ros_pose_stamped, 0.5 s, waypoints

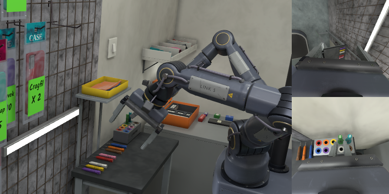R 640 -206 104, 69 5 -72, 8 -100 0, 19. L 373 432 290, 50 -2 -87, 86 7 50, 110. Base. Camera -66 1416 713, 36 -89 -28, -91 -40 10
right_pose: {position: {x: 0.6404, y: -0.2059, z: 0.1042}, orientation: {x: -0.926, y: -0.038, z: -0.374, w: 0.013}}
right_gripper: {position: 0.0187}
left_pose: {position: {x: 0.3726, y: 0.4317, z: 0.2899}, orientation: {x: 0.660, y: 0.705, z: 0.171, w: 0.195}}
left_gripper: {position: 0.1100}
base: {forward: 0.0000, left: 0.0000, turn_left: 0.000}

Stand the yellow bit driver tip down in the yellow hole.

right_pose: {position: {x: 0.5798, y: -0.1553, z: 0.1259}, orientation: {x: -0.892, y: -0.245, z: -0.372, w: -0.073}}
left_pose: {position: {x: 0.3724, y: 0.4317, z: 0.2900}, orientation: {x: 0.660, y: 0.705, z: 0.172, w: 0.195}}
base: {forward: 0.0000, left: -0.0001, turn_left: 0.000}
